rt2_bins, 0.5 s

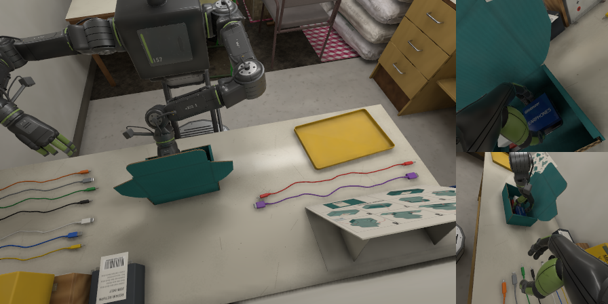R 390 -372 171, 1 0 -100, 60 80 0, 49, tips 15 15 125, 24 79 125, 6 79 126, -10 40 66, -22 39 59. L 494 -59 43, 0 0 -100, -100 -5 0, 56, tips 15 -11 124, 24 -82 125, 7 -82 125, -10 -43 56, -22 -42 51. Base. Camera 870 105 755, -52 5 -85, 17 98 -5

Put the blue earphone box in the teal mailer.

0 133 139 131 129 116 136 122 128 128 128 128 128 128 128 128 128 128 128 128 128 128 128 128 130 144 128 128 128 75 128 132 128 128 122 128 128 122 128 128 130 133 128 129 131 128 128 128
